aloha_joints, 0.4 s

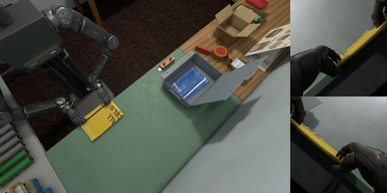R joints 22 39 -91 101 -70 -69 117, 408 -95 -3, 72 13 -68, 67 12 73, 25, tips 12 23 104, 18 61 106, 3 62 106, -10 60 102, -23 57 92. L joints 19 39 -88 100 -71 -67 116, 409 91 -3, 72 -13 -69, -67 12 -73, 22, tips 13 -27 103, 17 -61 105, 4 -61 105, -10 -60 102, -23 -57 92. Torso joints 782. Base. Camera 829 104 951, -26 23 -94, 67 75 -1
[0.335, 0.679, -1.535, 1.751, -1.247, -1.170, 2.018, 0.27, 0.013, -0.027, 0.103, 0.017, -0.061, 0.105, 0.004, -0.061, 0.105, -0.010, -0.060, 0.102, -0.023, -0.057, 0.092, 0.377, 0.688, -1.594, 1.758, -1.225, -1.210, 2.038, 0.31, 0.012, 0.023, 0.104, 0.018, 0.061, 0.106, 0.003, 0.062, 0.106, -0.010, 0.060, 0.102, -0.023, 0.057, 0.092, 0.782, 0.000, 0.000, 0.000]

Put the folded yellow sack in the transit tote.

[0.330, 0.687, -1.516, 1.766, -1.231, -1.152, 2.003, 0.10, 0.013, -0.034, 0.101, 0.017, -0.054, 0.104, 0.004, -0.056, 0.104, -0.010, -0.059, 0.102, -0.023, -0.056, 0.092, 0.368, 0.696, -1.570, 1.771, -1.212, -1.188, 2.021, 0.23, 0.012, 0.025, 0.104, 0.017, 0.056, 0.105, 0.003, 0.056, 0.105, -0.010, 0.055, 0.102, -0.023, 0.057, 0.092, 0.782, 0.000, 0.000, 0.000]
